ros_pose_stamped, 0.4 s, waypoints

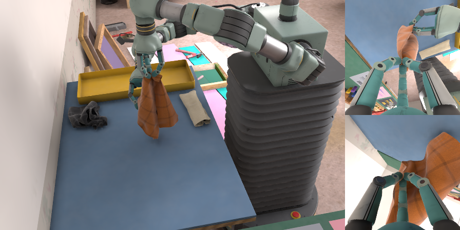R 607 70 166, 19 81 -56, -98 21 -2, 0, tips 0 -9 148, 6 6 149, -4 4 148. L 560 136 345, 1 0 -100, 16 -99 0, 3, tips 0 8 147, 8 -6 148, -10 -5 147. Base. Camera 619 1151 961, -10 -78 -62, -98 16 -5
right_pose: {position: {x: 0.6071, y: 0.0705, z: 0.1660}, orientation: {x: -0.557, y: 0.685, z: 0.288, w: 0.371}}
right_gripper: {position: 0.0000}
right_thumb: {thumb_x: 0.0000, thumb_y: -0.0091, thumb_z: 0.1478}
right_index: {index_x: 0.0059, index_y: 0.0055, index_z: 0.1489}
right_middle: {middle_x: -0.0043, middle_y: 0.0037, middle_z: 0.1476}
left_pose: {position: {x: 0.5598, y: 0.1358, z: 0.3449}, orientation: {x: 0.997, y: 0.081, z: 0.002, w: 0.002}}
left_gripper: {position: 0.0033}
left_thumb: {thumb_x: 0.0000, thumb_y: 0.0076, thumb_z: 0.1470}
left_index: {index_x: 0.0083, index_y: -0.0063, index_z: 0.1478}
left_middle: {middle_x: -0.0098, middle_y: -0.0048, middle_z: 0.1465}
base: {forward: 0.0000, left: 0.0000, turn_left: 0.000}

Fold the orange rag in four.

right_pose: {position: {x: 0.6021, y: 0.0226, z: 0.1861}, orientation: {x: -0.596, y: 0.694, z: 0.249, w: 0.318}}
right_gripper: {position: 0.0166}
right_thumb: {thumb_x: 0.0000, thumb_y: 0.0100, thumb_z: 0.1370}
right_index: {index_x: -0.0179, index_y: -0.0099, index_z: 0.1310}
right_middle: {middle_x: 0.0163, middle_y: -0.0091, middle_z: 0.1318}
left_pose: {position: {x: 0.5609, y: 0.1413, z: 0.3368}, orientation: {x: 1.000, y: 0.007, z: 0.001, w: 0.001}}
left_gripper: {position: 0.0088}
left_thumb: {thumb_x: 0.0000, thumb_y: -0.0095, thumb_z: 0.1372}
left_index: {index_x: -0.0135, index_y: 0.0075, index_z: 0.1320}
left_middle: {middle_x: 0.0107, middle_y: 0.0062, middle_z: 0.1333}
base: {forward: -0.0003, left: 0.0000, turn_left: 0.000}
